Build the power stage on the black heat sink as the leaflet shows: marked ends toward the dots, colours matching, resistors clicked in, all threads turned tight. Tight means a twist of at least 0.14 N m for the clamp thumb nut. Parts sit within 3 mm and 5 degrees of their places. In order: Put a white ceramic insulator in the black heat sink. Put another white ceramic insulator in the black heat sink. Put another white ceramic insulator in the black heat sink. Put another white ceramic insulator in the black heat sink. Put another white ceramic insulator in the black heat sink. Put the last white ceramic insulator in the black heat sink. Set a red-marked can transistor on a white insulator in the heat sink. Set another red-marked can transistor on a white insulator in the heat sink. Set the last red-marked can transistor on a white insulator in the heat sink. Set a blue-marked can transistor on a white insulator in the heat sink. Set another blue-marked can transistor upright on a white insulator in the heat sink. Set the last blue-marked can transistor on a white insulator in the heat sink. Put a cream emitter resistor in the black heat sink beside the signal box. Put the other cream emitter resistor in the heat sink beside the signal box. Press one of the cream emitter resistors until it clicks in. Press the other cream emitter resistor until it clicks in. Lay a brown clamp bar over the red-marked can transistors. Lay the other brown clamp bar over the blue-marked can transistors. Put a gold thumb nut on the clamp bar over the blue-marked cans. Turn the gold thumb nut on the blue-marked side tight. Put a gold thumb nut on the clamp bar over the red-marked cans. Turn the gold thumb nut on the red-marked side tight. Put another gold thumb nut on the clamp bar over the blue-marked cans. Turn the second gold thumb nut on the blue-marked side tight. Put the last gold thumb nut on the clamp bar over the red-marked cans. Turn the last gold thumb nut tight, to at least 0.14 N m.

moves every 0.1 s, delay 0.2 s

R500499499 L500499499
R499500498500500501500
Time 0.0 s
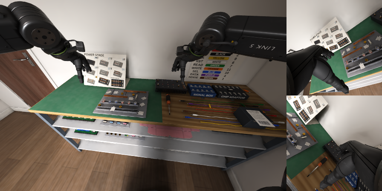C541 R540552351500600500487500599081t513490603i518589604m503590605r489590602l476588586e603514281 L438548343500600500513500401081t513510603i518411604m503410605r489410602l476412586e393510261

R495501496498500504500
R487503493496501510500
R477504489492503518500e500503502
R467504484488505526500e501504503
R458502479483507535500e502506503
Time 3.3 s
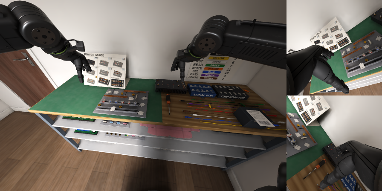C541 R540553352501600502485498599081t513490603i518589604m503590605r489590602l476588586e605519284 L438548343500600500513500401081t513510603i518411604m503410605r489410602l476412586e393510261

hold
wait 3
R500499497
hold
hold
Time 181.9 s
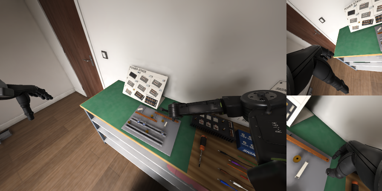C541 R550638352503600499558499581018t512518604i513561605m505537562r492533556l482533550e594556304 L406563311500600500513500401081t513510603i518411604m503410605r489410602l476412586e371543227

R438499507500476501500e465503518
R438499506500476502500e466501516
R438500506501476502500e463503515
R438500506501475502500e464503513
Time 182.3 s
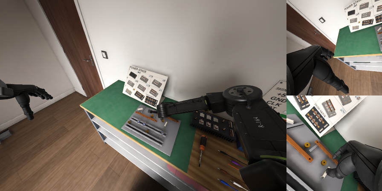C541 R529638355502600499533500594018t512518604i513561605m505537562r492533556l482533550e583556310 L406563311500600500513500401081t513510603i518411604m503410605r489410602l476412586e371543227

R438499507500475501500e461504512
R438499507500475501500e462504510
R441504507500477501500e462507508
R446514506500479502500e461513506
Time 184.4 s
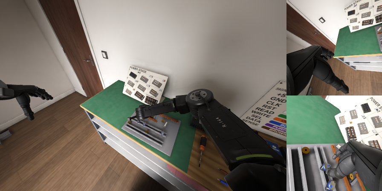C541 R491649360500600500482500598018t512518604i513561605m505537562r492533556l482533550e557566316 L406563311500600500513500401081t513510603i518411604m503410605r489410602l476412586e371543226

R504515499
R503515499
R502512499
R501509499
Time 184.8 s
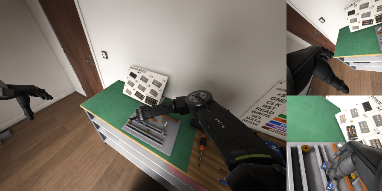C541 R492653360500600500482500598018t512518604i513561605m505537562r492533556l482533550e557569315 L406563311500600500513500401081t513510603i518411604m503410605r489410602l476412586e371543226

hold
hold
hold
hold
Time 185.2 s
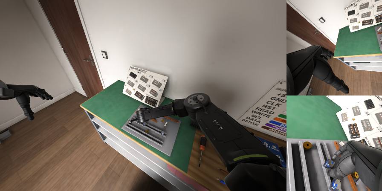C541 R492656360500600500482500598018t512518604i513561605m505537562r492533556l482533550e557570315 L406563311500600500513500401081t513510603i518411604m503410605r489410602l476412586e371543226

Rt500505500i500495500
hold
Ri500495500
Rt500504500i500494500
Rt500504500i500495500
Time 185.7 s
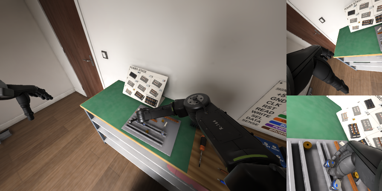C541 R492656360500600500482500598011t513523604i513556605m505537562r492533556l482533550e557570315 L406563311500600500513500401081t513510603i518411604m503410605r489410602l476412586e371543226

Ri500494500
Rt500501499i500497499
Rt500506498i501493497m500500499r500501499l500500499
Rt501511497i502489496m500500497r500500497l500500498
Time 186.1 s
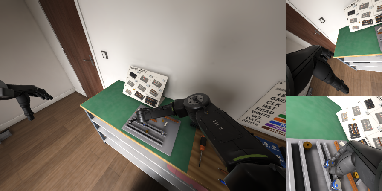C541 R492656360500600500482500598008t513524605i513552606m505537562r492533556l482533550e557570315 L406563311500600500513500401081t513510603i518411604m503410605r489410602l476412586e371543226

Rt501513496i502489496l501500498
Rm500500497l501500498
Rm500500497r500500498l501500498
Rt501511497r500500498l500500498
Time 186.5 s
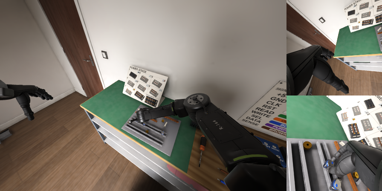C541 R492656360500600500482500598006t512525604i513551605m506537559r492533553l483533548e557570315 L406563311500600500513500401081t513510603i518411604m503410605r489410602l476412586e371543226

Rm500500497r500500498l500500498
hold
Rt502511497m500500498r500500498l500500498
Rm500500498r500500498
R501495499e499495501
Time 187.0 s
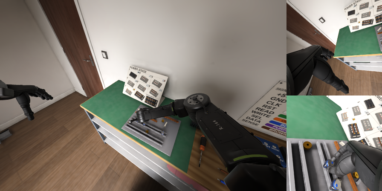C541 R492656360500600500482500598006t512525604i513551605m506537555r492533550l482533545e557570315 L406563311500600500513500401081t513510603i518411604m503410605r489410602l476412586e371543226

R501489499e500491502
R501480499m500501499r500501499l500501499e502485503
R502472499
R507462499
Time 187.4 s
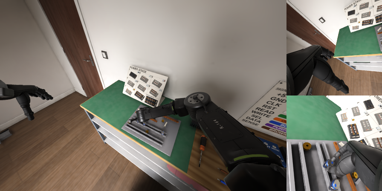C541 R492653360500600500482500598007t513525604i513551605m506537554r492533549l482533544e557568315 L406563311500600500513500401081t513510603i518411604m503410605r489410602l476412586e371543226

R515455500
R533460502r499501499l500501499e534471498
R549471503500501500500e544474493
R561484504e549481489
